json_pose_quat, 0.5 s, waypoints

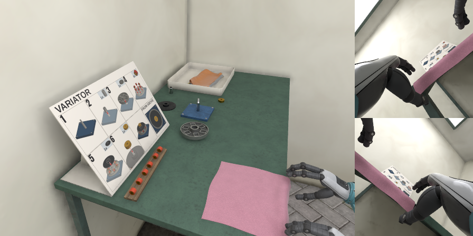R 536 -90 -2, 89 0 -46, 46 0 89, 78, tips 15 0 125, 21 93 126, 4 94 126. L 535 111 -3, 89 0 -46, -46 0 -89, 77, tips 15 -1 125, 21 -93 125, 4 -93 125. Base. Camera 668 564 565, 32 -80 -50, -93 -36 0
{"right": {"position": [0.536, -0.090, -0.002], "rotation": [0.369, 0.604, 0.602, 0.369], "gripper": 0.078, "thumb": [0.015, 0.000, 0.125], "index": [0.021, 0.093, 0.126], "middle": [0.004, 0.094, 0.126]}, "left": {"position": [0.535, 0.111, -0.003], "rotation": [0.367, -0.605, 0.603, -0.369], "gripper": 0.077, "thumb": [0.015, -0.001, 0.125], "index": [0.021, -0.093, 0.125], "middle": [0.004, -0.093, 0.125]}, "base": [0.000, 0.000, 0.000]}

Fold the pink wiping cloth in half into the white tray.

{"right": {"position": [0.553, -0.090, 0.000], "rotation": [0.440, 0.555, 0.553, 0.439], "thumb": [0.015, 0.000, 0.124]}, "left": {"position": [0.553, 0.110, -0.001], "rotation": [0.439, -0.554, 0.554, -0.439], "gripper": 0.078, "index": [0.021, -0.093, 0.126]}}
